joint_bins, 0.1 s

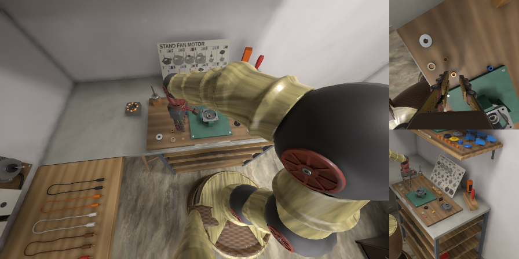R joints -38 -7 25 107 0 55 -37, 383 275 76, 0 0 -100, 96 -27 0, 28. Torso joints 24. Camera 39 197 677, 47 1 -88, 3 -100 0

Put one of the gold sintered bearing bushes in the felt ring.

128 128 128 128 128 128 128 53 128
